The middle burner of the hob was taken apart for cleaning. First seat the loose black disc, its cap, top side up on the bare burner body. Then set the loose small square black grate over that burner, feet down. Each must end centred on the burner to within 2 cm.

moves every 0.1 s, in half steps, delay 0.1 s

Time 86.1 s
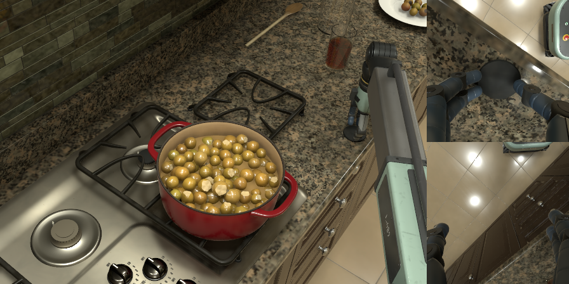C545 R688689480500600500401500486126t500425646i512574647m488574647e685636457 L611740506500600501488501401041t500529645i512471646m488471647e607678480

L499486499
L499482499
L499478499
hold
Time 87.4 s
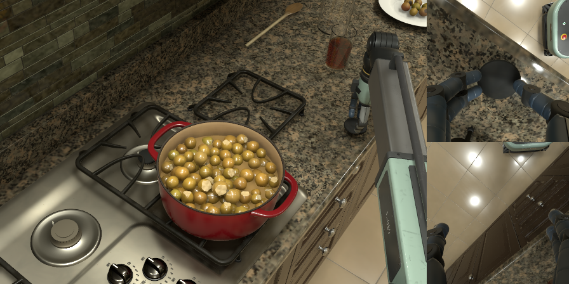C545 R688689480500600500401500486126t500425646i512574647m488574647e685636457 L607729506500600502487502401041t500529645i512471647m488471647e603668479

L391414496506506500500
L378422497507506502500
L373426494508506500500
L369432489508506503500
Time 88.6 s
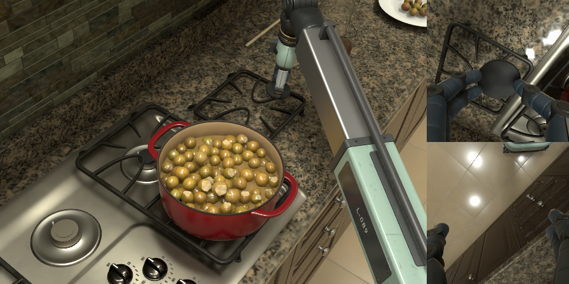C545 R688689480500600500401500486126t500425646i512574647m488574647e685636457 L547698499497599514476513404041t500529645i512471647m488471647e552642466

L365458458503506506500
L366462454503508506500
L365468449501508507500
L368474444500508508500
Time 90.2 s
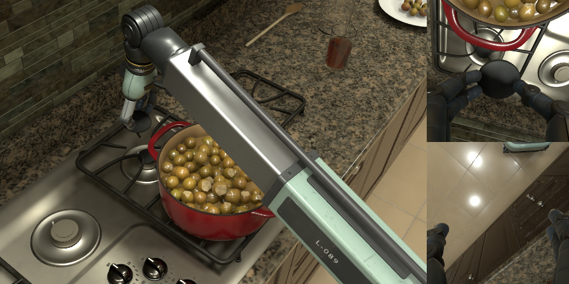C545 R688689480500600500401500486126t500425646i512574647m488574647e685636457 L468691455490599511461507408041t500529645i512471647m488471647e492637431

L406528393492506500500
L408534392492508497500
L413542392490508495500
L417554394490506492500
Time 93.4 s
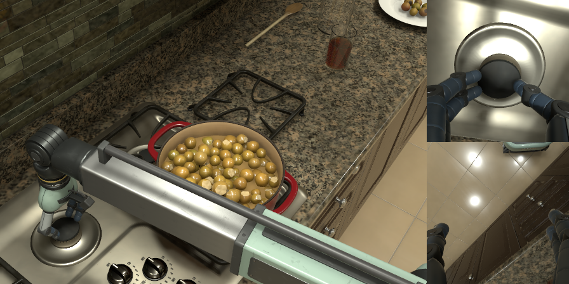C545 R688689480500600500401500486126t500425646i512574647m488574647e685636457 L433734416497600501453500412042t500529645i512471646m488471646e457673404

Lt500509501i500493501
Lt500507501m500497500
Li500499500
Lt500501500
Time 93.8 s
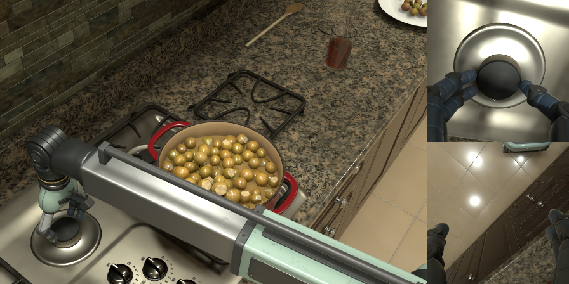C545 R688689480500600500401500486126t500425646i512574647m488574647e685636457 L433735416497600501453500412057t500538646i512464647m488465646e457674404

L503488503t500499500m500499500
L505470506501500501500i500499500
L513446520503502503500t500499500i500498500m500498500
L528428542504502504500t500501500
L545422567505504506500t500502500i500497500m500497500
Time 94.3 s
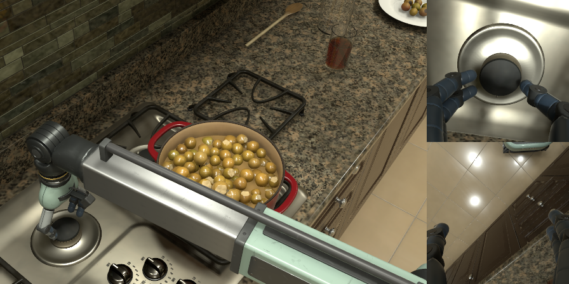C545 R688689480500600500401500486126t500425646i512574647m488574647e685636457 L434730418496600502453500412057t500538646i512464647m488464646e460668406

L558426588505504506500
L567436601507504507500t500503500i500496500m500496500
L574446608507504507500
L577456611507504507500t500503500i500496500m500496500
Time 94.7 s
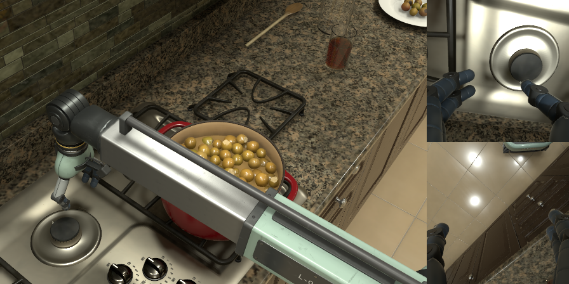C545 R688689480500600500401500486126t500425646i512574647m488574647e685636457 L443718432492600505451501413063t500540646i512461647m488461646e470659417

L578462616507504507500
L579468617507504507500t500503500i500497500m500497500
L581472616507504507500
L582476614505504506500t500504500i500497500m500497500
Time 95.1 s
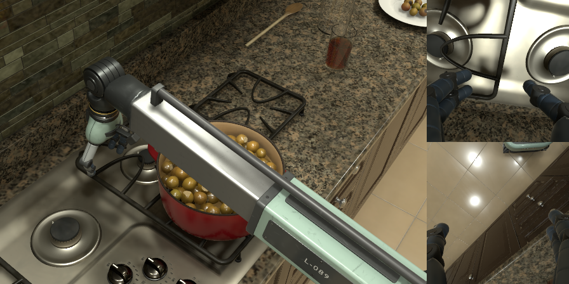C545 R688689480500600500401500486126t500425646i512574647m488574647e685636457 L455713451488599509449502414069t500543646i512457647m488458646e483655431

L582476614505504506500
L586478613507504507500t500504500i500497500m500496500
L589482611507504507500
L594486607507504507500t500503500i500496500m500496500
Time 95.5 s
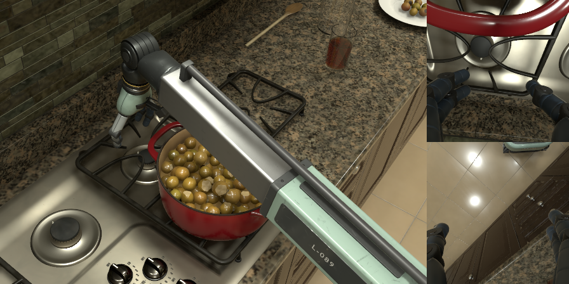C545 R688689480500600500401500486126t500425646i512574647m488574647e685636457 L468709470484598512447502415076t500547646i512455647m488454646e496653446

L600488601508504506500i500497500
L609494593508504506500t500503500i500496500m500497500
L616500584508504506500
L622506573507504507500t500503500i500497500m500497500
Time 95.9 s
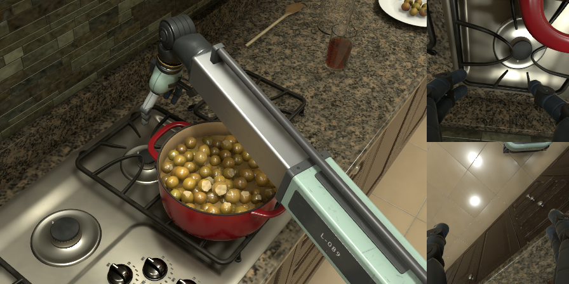C545 R688689480500600500401500486126t500425646i512574647m488574647e685636457 L484708487481597516445503417082t500550646i512451647m488451647e512652457

L626510567507504507500
L627514563507504507500
L629516562507504507500
L630518560508504506500
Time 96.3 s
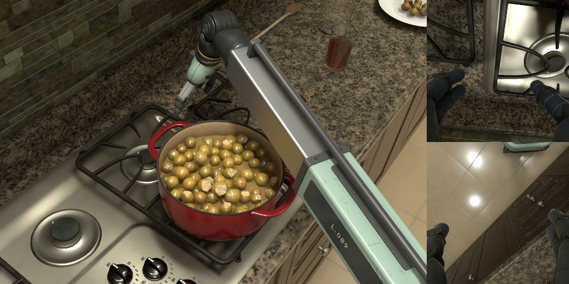C545 R688689480500600500401500486126t500425646i512574647m488574647e685636457 L504710498477595520443503418086t500552646i512449647m488449647e531655464

L629520559508504506500
L627524557508504506500
L627530557505504506500
L622534554505504506500
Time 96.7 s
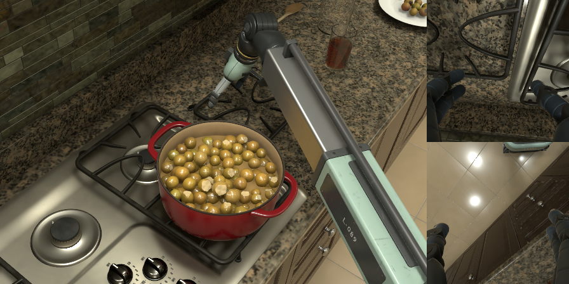C545 R688689480500600500401500486126t500425646i512574647m488574647e685636457 L524713508474593524441505419087t500552646i512449647m488449647e550660471

L615540550507504505500
L594544541507504505500
L568544527
L539534516503502503500
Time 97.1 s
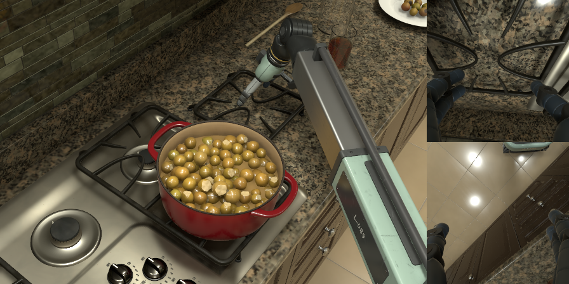C545 R688689480500600500401500486126t500425646i512574647m488574647e685636457 L541719516472592527440505420087t500552646i512449647m488449647e562665475

hold
hold
hold
hold
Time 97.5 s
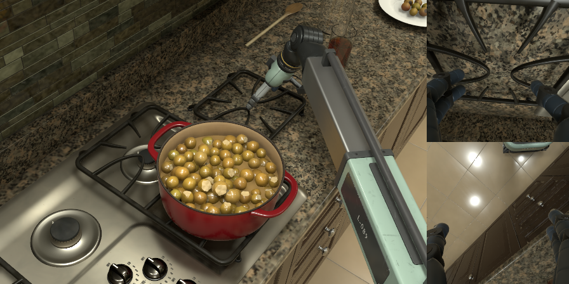C545 R688689480500600500401500486126t500425646i512574647m488574647e685636457 L545724518471591528439505421087t500552646i512449647m488449647e567669476

hold
hold
L499500499
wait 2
L490514507
L482532516
L476550521
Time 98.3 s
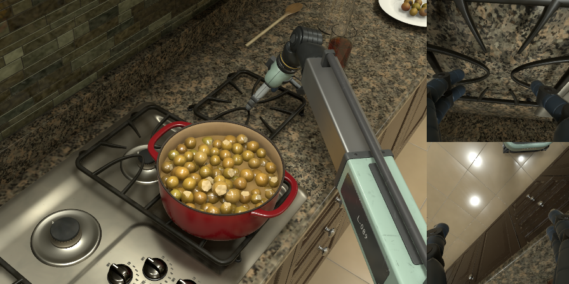C545 R688689480500600500401500486126t500425646i512574647m488574647e685636457 L544726519471591528439505421087t500552646i512449647m488449647e566671477

L476560524t500493500i500505500m500505500
L479556519
L487548512i500505500m500505500
L494530505t500499500i500505500m500505500
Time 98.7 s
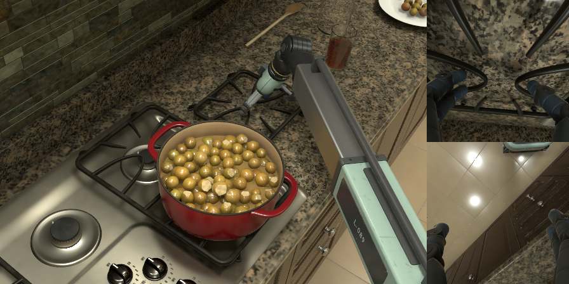C545 R688689480500600500401500486126t500425646i512574647m488574647e685636457 L541735522471591528439505421076t500546646i512453647m488453647e563678480

L499514501i500505500m500505500
Lt500499500i500505500m500505500
Lt500498500i500505500m500505500
Lt500497500i500505500m500505500
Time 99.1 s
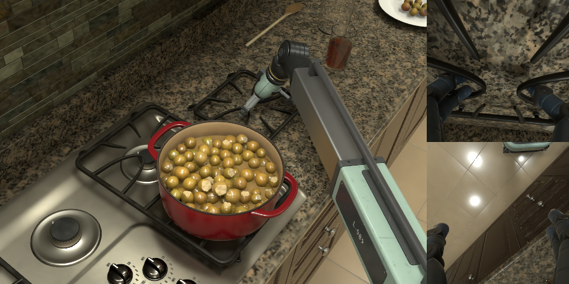C545 R688689480500600500401500486126t500425646i512574647m488574647e685636457 L541737523471591528439505421071t500546646i512457647m488459647e563680481

Lt500496500i500505500m500505500
Lt500496500i500505500m500501500
Lt500495500i500505500m500499500
Lt500501500i500505500
Lt500495500i500504500m500505500
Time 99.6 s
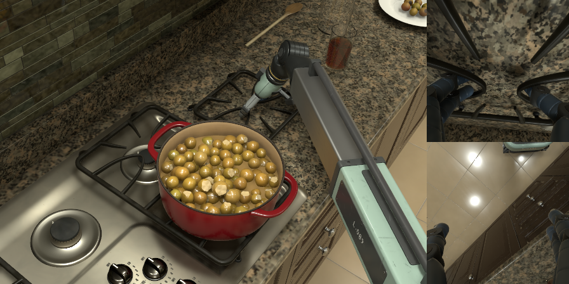C545 R688689480500600500401500486126t500425646i512574647m488574647e685636457 L541737523471591528439505421066t500542646i512460647m488459647e563680481

Lt500484498i500512499m500514499
Lt500474494i500519497m500522496
L499492499t500472493i500521496m500523495
L500482500t500471492i500521496m500526494
L501460499
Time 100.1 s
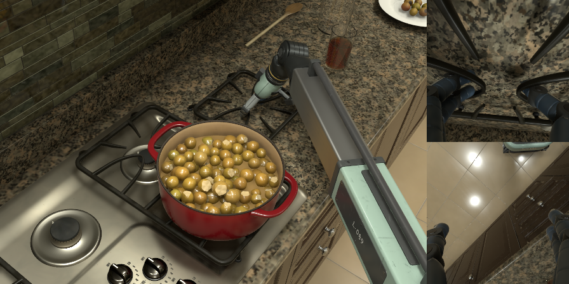C545 R688689480500600500401500486126t500425646i512574647m488574647e685636457 L540737523471591528439506421059t500538645i512464646m488461646e562680481

L501434499
L501416499
L503410497
L502428496
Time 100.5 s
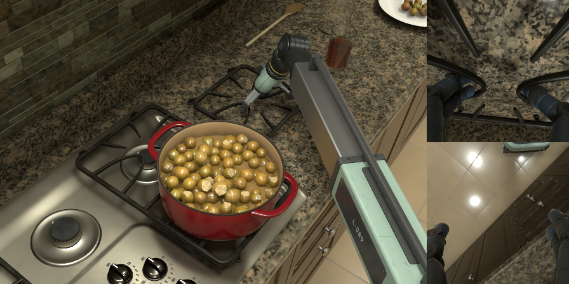C545 R688689480500600500401500486126t500425646i512574647m488574647e685636457 L540731523471592528439505421058t500538645i512465646m488462646e563675481

L502452496
hold
hold
hold
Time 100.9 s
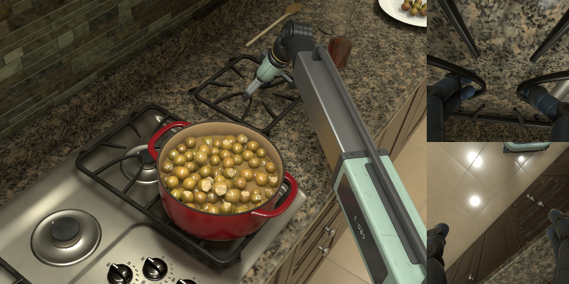C545 R688689480500600500401500486126t500425646i512574647m488574647e685636457 L540724523471591528439505421058t500538645i512465646m488462646e563668481

hold
hold
L504486496
hold
hold
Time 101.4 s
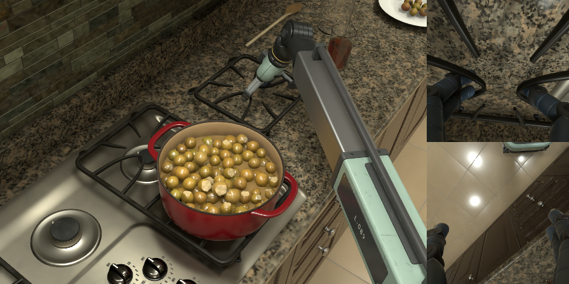C545 R688689480500600500401500486126t500425646i512574647m488574647e685636457 L541723523471591528439505421058t500538645i512465646m488462646e563668481

L498466491
L491444490
L481410482
L473386476
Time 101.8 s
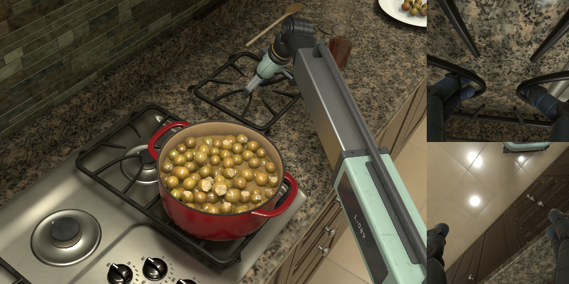C545 R688689480500600500401500486126t500425646i512574647m488574647e685636457 L539718522471591528439505421058t500538645i512465646m488462646e562663480

L463370466
L454364458
L445366448
L435374437
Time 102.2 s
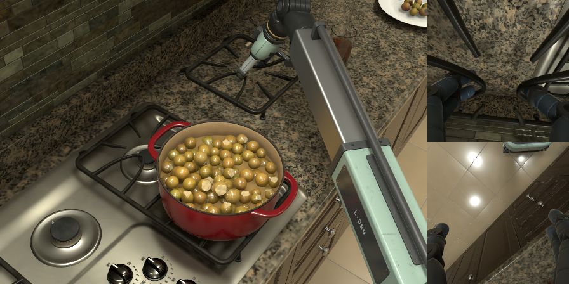C545 R688689480500600500401500486126t500425646i512574647m488574647e685636457 L532698516471591529439505421058t500538645i512465646m488462646e556647475

L424390425
L416408414
L407430406
L403448402
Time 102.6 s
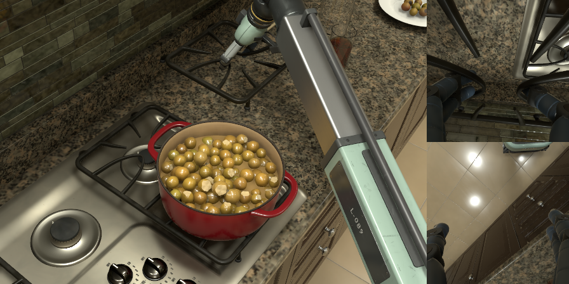C545 R688689480500600500401500486126t500425646i512574647m488574647e685636457 L519684504471591529439505421058t500538645i512465646m488462646e545635463

L400464399
L396476397
L395486399
L393490400
